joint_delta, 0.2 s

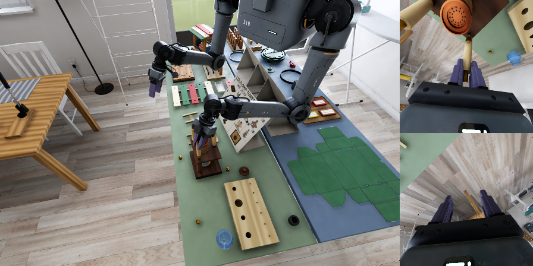R joints 5 2 1 118 6 -98 48, 507 -268 372, 42 -2 -91, 74 58 33, 64. L joints 13 10 -33 101 -7 -86 44, 517 88 287, 42 3 -91, -6 100 0, 19. Torso joints 787. Base. Camera 801 475 974, -38 -50 -78, -77 64 -3

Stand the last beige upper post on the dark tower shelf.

L498498503493499507498481 B500500500
